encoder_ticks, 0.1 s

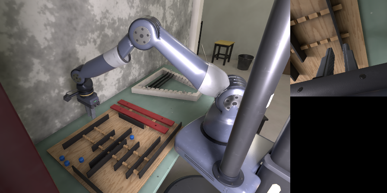R joints -39 62 55 -1 62 112, 530 373 103, 2 0 -100, 96 29 2, 20. Torso joints 529. Base. Camera -171 535 615, 70 -49 -53, -59 -81 -3
1608,2750,2671,2039,2758,3323,20,529,0,0,2048

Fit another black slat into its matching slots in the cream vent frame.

1581,2804,2599,2044,2787,3348,20,529,0,0,2048
